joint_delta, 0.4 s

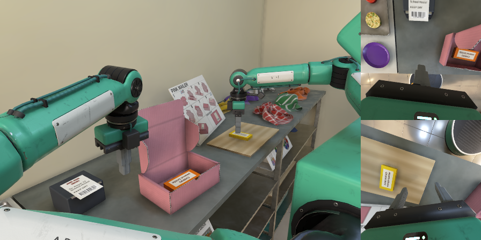R joints 117 51 -117 89 -73 86 -5, 631 -361 113, -1 -1 -100, -62 78 0, 74. L joints 118 53 -96 116 105 -94 66, 511 237 202, 13 0 -99, 6 -100 1, 0. Torso joints 495. Base. Camera 19 463 501, 73 -60 -33, -65 -76 -4

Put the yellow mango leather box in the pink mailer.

R463494470345504484586503 L500500500499501499500501 T499 B500500500
